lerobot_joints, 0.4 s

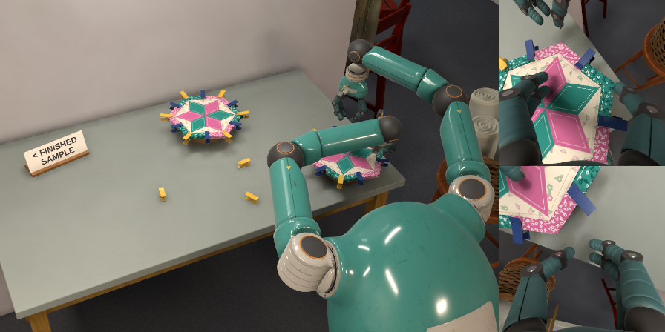R joints 125 61 -82 62 102 -95 3, 646 -258 887, -2 1 -100, 89 45 -1, 20, tips 0 -19 145, 12 19 147, -12 18 146. L joints 126 11 -71 85 54 -85 155, 508 -240 881, 57 -26 -78, -55 -82 -13, 98, tips 0 58 146, 12 -57 147, -12 -57 146. Torso joints 323. Base. Camera -693 833 2182, 65 -36 -67, -45 -89 5
{"right_j1.pos": 125.2, "right_j2.pos": 60.6, "right_j3.pos": -82.1, "right_j4.pos": 62.1, "right_j5.pos": 102.0, "right_j6.pos": -95.4, "right_j7.pos": 2.7, "right_grip.pos": 16, "right_thumb_x.pos": 0.0, "right_thumb_y.pos": -19.1, "right_thumb_z.pos": 145.4, "right_index_x.pos": 11.5, "right_index_y.pos": 18.6, "right_index_z.pos": 146.8, "right_middle_x.pos": -11.5, "right_middle_y.pos": 18.4, "right_middle_z.pos": 146.5, "left_j1.pos": 126.2, "left_j2.pos": 11.4, "left_j3.pos": -70.9, "left_j4.pos": 84.8, "left_j5.pos": 54.1, "left_j6.pos": -84.8, "left_j7.pos": 154.5, "left_grip.pos": 78, "left_thumb_x.pos": 0.0, "left_thumb_y.pos": 58.2, "left_thumb_z.pos": 145.6, "left_index_x.pos": 11.5, "left_index_y.pos": -56.9, "left_index_z.pos": 146.5, "left_middle_x.pos": -11.5, "left_middle_y.pos": -57.2, "left_middle_z.pos": 146.4, "t1.pos": 322.7, "forward.pos": 0.0, "left.pos": 0.0, "turn_left.pos": 0.0}

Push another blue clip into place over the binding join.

{"right_j1.pos": 125.7, "right_j2.pos": 54.4, "right_j3.pos": -83.2, "right_j4.pos": 58.5, "right_j5.pos": 101.0, "right_j6.pos": -93.0, "right_j7.pos": -4.0, "right_grip.pos": 16, "right_thumb_x.pos": 0.0, "right_thumb_y.pos": -19.1, "right_thumb_z.pos": 145.4, "right_index_x.pos": 11.5, "right_index_y.pos": 18.5, "right_index_z.pos": 146.8, "right_middle_x.pos": -11.5, "right_middle_y.pos": 18.5, "right_middle_z.pos": 146.4, "left_j1.pos": 124.2, "left_j2.pos": 12.1, "left_j3.pos": -70.8, "left_j4.pos": 85.0, "left_j5.pos": 54.1, "left_j6.pos": -82.7, "left_j7.pos": 154.8, "left_grip.pos": 76, "left_thumb_x.pos": 0.0, "left_thumb_y.pos": 58.0, "left_thumb_z.pos": 145.7, "left_index_x.pos": 11.5, "left_index_y.pos": -57.1, "left_index_z.pos": 146.3, "left_middle_x.pos": -11.5, "left_middle_y.pos": -52.3, "left_middle_z.pos": 148.3, "t1.pos": 323.6, "forward.pos": 0.1, "left.pos": 0.0, "turn_left.pos": 0.0}
